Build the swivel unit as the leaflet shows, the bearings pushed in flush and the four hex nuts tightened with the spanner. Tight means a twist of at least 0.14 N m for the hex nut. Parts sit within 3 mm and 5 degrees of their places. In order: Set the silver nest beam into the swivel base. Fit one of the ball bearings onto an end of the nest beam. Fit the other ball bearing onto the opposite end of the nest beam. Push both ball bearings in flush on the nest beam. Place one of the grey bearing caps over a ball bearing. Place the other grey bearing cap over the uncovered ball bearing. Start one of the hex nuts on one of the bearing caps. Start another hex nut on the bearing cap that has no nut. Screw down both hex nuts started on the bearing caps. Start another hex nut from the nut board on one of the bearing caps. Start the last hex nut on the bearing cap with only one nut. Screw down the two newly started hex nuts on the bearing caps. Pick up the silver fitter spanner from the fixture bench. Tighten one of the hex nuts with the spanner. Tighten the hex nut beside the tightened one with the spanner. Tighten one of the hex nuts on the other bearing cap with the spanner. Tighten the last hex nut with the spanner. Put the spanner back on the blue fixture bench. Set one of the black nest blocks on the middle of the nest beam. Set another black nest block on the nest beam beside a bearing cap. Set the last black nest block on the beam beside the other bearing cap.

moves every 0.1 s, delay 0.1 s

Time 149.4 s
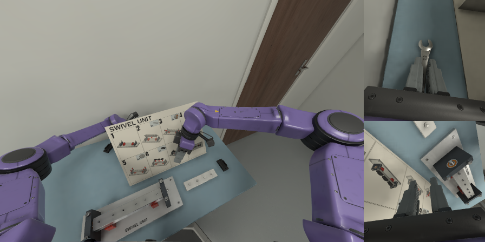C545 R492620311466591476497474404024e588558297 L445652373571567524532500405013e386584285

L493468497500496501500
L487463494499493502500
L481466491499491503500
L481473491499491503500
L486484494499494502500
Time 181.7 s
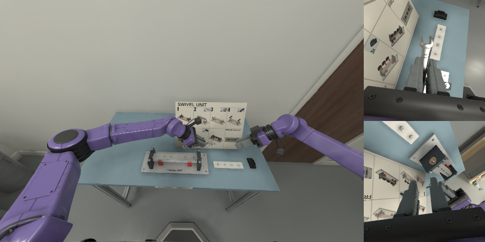C545 R564626333429570505458465416024e630575251 L526633340572569507508502400012e411582301

R501500500 L501500500 B537497414
B537497413
R501500499 B536497416
B535497416
B534497419
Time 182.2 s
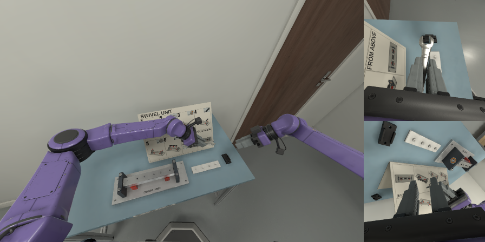C545 R564626333429570505458464416024e629575251 L526633339571570507508502400012e411582301

L500499499 B533497425
B530498431
R499500500 B526498439
B522498447
B519499456
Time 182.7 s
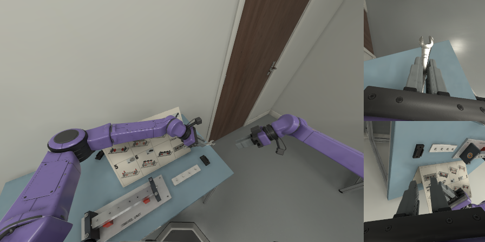C545 R564626333429570505458464416024e629575250 L525633339571570507508502400012e411582301

L499499498 B514499468
R498499500 L498499500 B509499478
B504499488
L497499499
hold
